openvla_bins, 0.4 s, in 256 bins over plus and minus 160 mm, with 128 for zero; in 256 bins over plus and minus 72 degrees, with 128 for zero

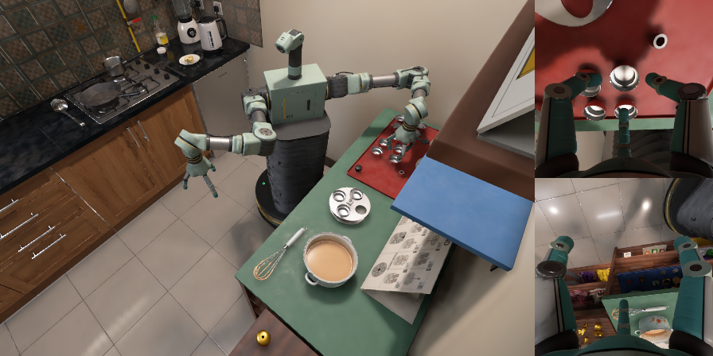R -263 22 1144, 6 63 77, 98 -18 6, 142, tips 0 -82 147, 71 41 147, -71 41 147. L 638 -130 1323, 7 63 77, -23 76 -60, 69, tips 0 43 146, 37 -21 146, -37 -21 146. Base. Camera 1069, -6 -63 -77

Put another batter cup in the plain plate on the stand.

128 128 128 128 128 128 255 128 128 128 128 128 128 128 128 128 127 145 149 128 128 128 125 128 128 128 128 128 128 128 128 128 128 128 128
